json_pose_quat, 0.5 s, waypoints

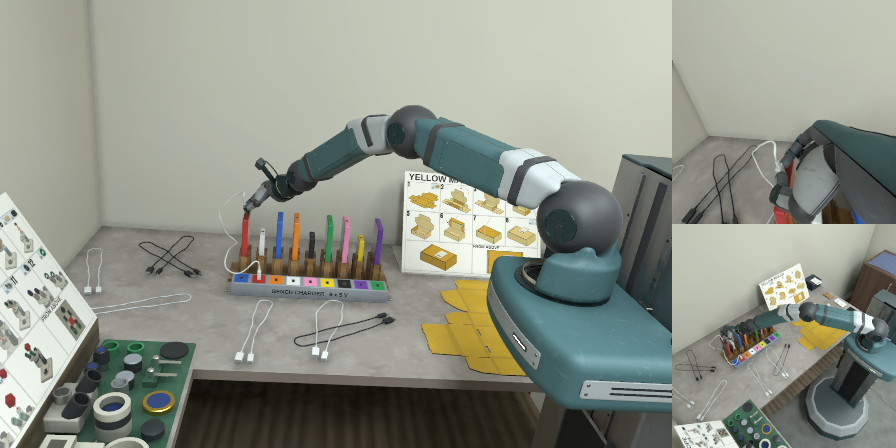R 596 -642 187, 70 -6 -71, -12 -99 -4, 2, tips 16 34 107, 18 57 109, 6 45 63. Base. Camera 481 743 707, -9 -93 -37, -99 5 10
{"arm": {"position": [0.596, -0.642, 0.187], "rotation": [0.004, 0.922, -0.062, 0.381], "gripper": 0.002, "thumb": [0.016, 0.034, 0.107], "index": [0.018, 0.057, 0.109], "middle": [0.006, 0.045, 0.063]}, "base": [0.000, 0.000, 0.000]}

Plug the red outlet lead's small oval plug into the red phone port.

{"arm": {"position": [0.591, -0.641, 0.185], "rotation": [0.004, 0.923, -0.062, 0.381], "gripper": 0.000, "thumb": [0.019, 0.055, 0.092], "index": [0.023, 0.036, 0.093]}}
